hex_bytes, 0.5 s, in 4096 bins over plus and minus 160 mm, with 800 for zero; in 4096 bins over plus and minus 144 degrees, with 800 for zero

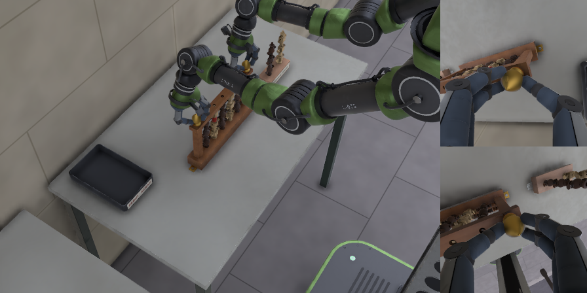R 84 1256 1342, 19 96 20, 69 -27 67, 19, tips 0 -19 144, 12 17 145, -12 17 145. L -73 1259 1109, 23 96 15, -82 27 -51, 19, tips 0 18 144, 12 -18 146, -12 -18 145. Base. Camera 1481, 0 78 62, 100 0 0

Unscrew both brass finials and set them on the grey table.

7DC8188028018F1495F898008008008008008008008008008247F38017FF70A497F718007BF7D380083A7E68008347E6800800800
